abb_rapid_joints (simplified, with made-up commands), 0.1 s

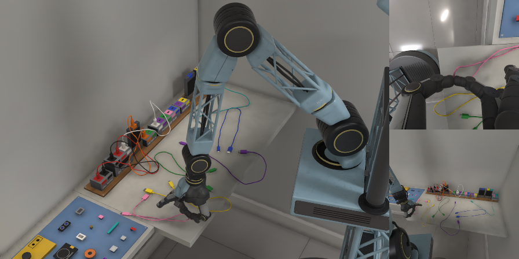R joints -21 39 -1 133 -10 4 51, 515 158 871, 9 1 -100, 93 -36 8, 0, tips 0 -11 159, 30 114 165, 0 7 162, -30 114 165. Torso joints 592. Base. Camera 116 1435 2290, 22 -76 -61, -96 -27 -2
MoveAbsJ [-21.1,38.5,-1.3,132.7,-9.7,3.9,50.9], v10, fine, tool0;
g_MoveTo 0.0;
Set_thumb [0.0,-10.9,158.8];
Set_index [30.3,114.5,164.9];
Set_middle [0.0,6.8,162.1];
Set_ring [-30.3,114.5,164.9];
Set_torso [592.4];
Set_base [0.0,0.0,0.0];

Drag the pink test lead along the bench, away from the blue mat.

MoveAbsJ [-20.9,37.8,-1.0,132.6,-9.7,4.8,50.7], v50, fine, tool0;
Set_thumb [0.0,3.1,149.0];
Set_index [30.3,106.5,170.0];
Set_middle [0.0,-17.3,144.7];
Set_ring [-30.3,106.5,170.0];
Set_base [0.1,0.0,0.0];
